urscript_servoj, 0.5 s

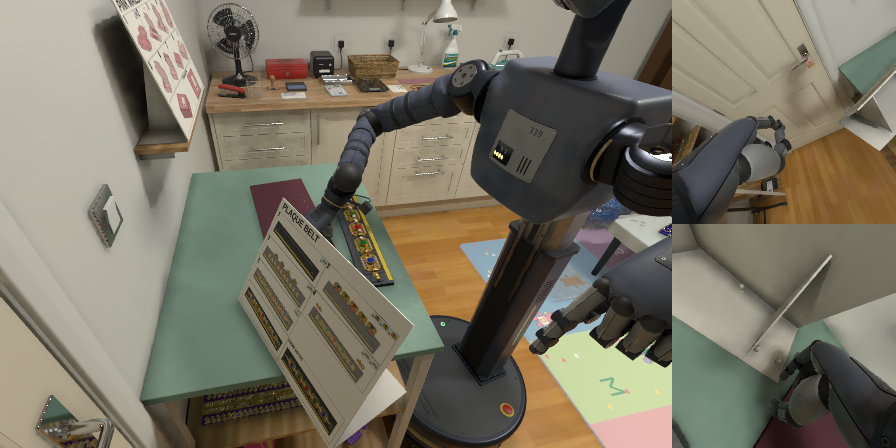R joints 40 51 -64 113 29 -62 50, 505 -183 69, 0 0 -100, 97 23 0, 16, tips 15 25 124, 16 68 125, 6 44 74, -10 40 66, -21 39 59. L joints 68 95 -36 127 91 -83 34, 397 384 414, 0 0 -100, -100 0 0, 0, tips 33 -78 94, 28 -110 122, 5 -40 64, -10 -38 59, -22 -37 55. Torso joints 775. Base. Camera 729 474 718, -31 -72 -62, -93 37 3
servoj([0.6959, 0.8821, -1.1224, 1.9732, 0.5034, -1.0746, 0.8772]) # right
rq_move(213) # right
set_thumb([0.015, 0.025, 0.124]) # right
set_index([0.016, 0.068, 0.125]) # right
set_middle([0.006, 0.044, 0.074]) # right
set_ring([-0.010, 0.040, 0.066]) # right
set_little([-0.021, 0.039, 0.059]) # right
servoj([1.1940, 1.6661, -0.6370, 2.2192, 1.5802, -1.4511, 0.5918]) # left
rq_move(255) # left
set_thumb([0.033, -0.078, 0.094]) # left
set_index([0.028, -0.110, 0.122]) # left
set_middle([0.005, -0.040, 0.064]) # left
set_ring([-0.010, -0.038, 0.059]) # left
set_little([-0.022, -0.037, 0.055]) # left
set_torso([0.775])
set_base([0.000, 0.000, 0.0000])

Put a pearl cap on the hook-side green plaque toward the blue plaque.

servoj([0.7085, 0.8510, -1.1143, 1.9330, 0.5007, -1.0928, 0.8884]) # right
rq_move(231) # right
set_thumb([0.015, 0.028, 0.124]) # right
set_index([0.015, 0.065, 0.125]) # right
set_middle([0.006, 0.043, 0.075]) # right
set_ring([-0.010, 0.041, 0.066]) # right
set_little([-0.020, 0.039, 0.059]) # right
servoj([1.1933, 1.6647, -0.6375, 2.2175, 1.5791, -1.4510, 0.5911]) # left
set_index([0.028, -0.109, 0.122]) # left
set_middle([0.006, -0.040, 0.065]) # left
set_ring([-0.010, -0.038, 0.058]) # left
set_base([0.000, 0.000, -0.0003])
